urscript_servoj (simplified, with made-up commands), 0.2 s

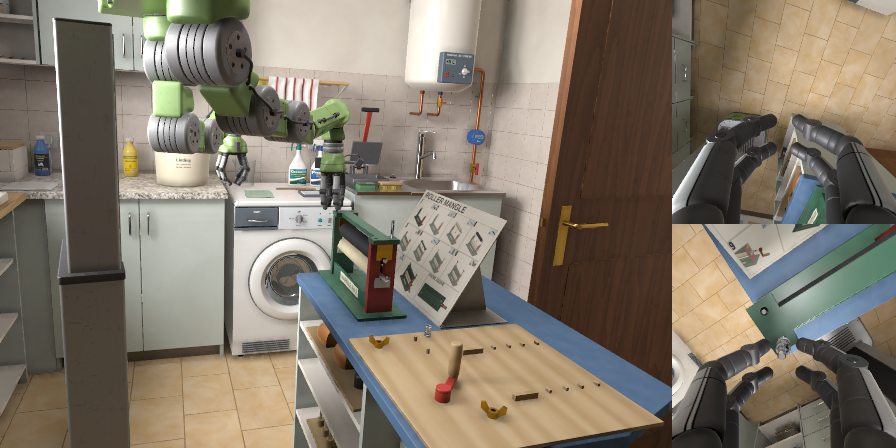R joints -44 54 15 29 135 121 -50, 531 226 224, 4 -4 -100, -61 -80 1, 27, tips 18 -22 146, 18 22 147, -18 21 147, -18 -21 146. L joints 59 -1 73 41 120 147 -112, 326 597 235, 0 0 -100, 99 11 0, 16, tips 18 16 147, 18 -16 147, -18 -16 147, -18 16 147. Torso joints 824. Base. Camera -118 -1154 524, 42 88 -23, 91 -42 6
right: servoj([-0.7756, 0.9489, 0.2688, 0.5005, 2.3588, 2.1203, -0.8802])
right: rq_move(200)
right: set_thumb([0.018, -0.022, 0.146])
right: set_index([0.018, 0.022, 0.147])
right: set_middle([-0.018, 0.021, 0.147])
right: set_ring([-0.018, -0.021, 0.146])
left: servoj([1.0211, -0.0100, 1.2674, 0.7078, 2.1025, 2.5687, -1.9475])
left: rq_move(223)
left: set_thumb([0.018, 0.016, 0.147])
left: set_index([0.018, -0.016, 0.147])
left: set_middle([-0.018, -0.016, 0.147])
left: set_ring([-0.018, 0.016, 0.147])
set_torso([0.824])
set_base([0.000, 0.000, 0.0000])

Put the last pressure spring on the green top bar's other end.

right: servoj([-0.7746, 0.9361, 0.3344, 0.4959, 2.3131, 2.1958, -0.9291])
right: rq_move(201)
right: set_index([0.018, 0.021, 0.147])
right: set_middle([-0.018, 0.020, 0.147])
left: servoj([1.0213, -0.0109, 1.2683, 0.7082, 2.1024, 2.5690, -1.9479])
left: set_index([0.018, -0.015, 0.147])
set_base([0.000, 0.000, -0.0001])
